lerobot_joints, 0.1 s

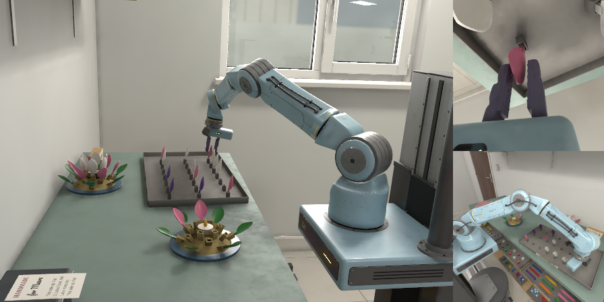R joints 50 62 -29 61 19 71 -3, 392 -601 60, 15 -3 -99, 97 -17 15, 19. Torso joints 473. Base. Camera 581 1034 508, -15 -95 -27, -99 14 4
{"j1.pos": 50.2, "j2.pos": 62.1, "j3.pos": -29.2, "j4.pos": 61.0, "j5.pos": 18.6, "j6.pos": 71.1, "j7.pos": -3.0, "grip.pos": 26, "t1.pos": 473.0, "forward.pos": 0.0, "left.pos": 0.0, "turn_left.pos": 0.0}

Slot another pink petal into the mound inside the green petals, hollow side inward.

{"j1.pos": 50.2, "j2.pos": 62.1, "j3.pos": -29.2, "j4.pos": 61.0, "j5.pos": 18.5, "j6.pos": 71.1, "j7.pos": -3.0, "grip.pos": 0, "t1.pos": 473.0, "forward.pos": 0.0, "left.pos": 0.1, "turn_left.pos": 0.0}
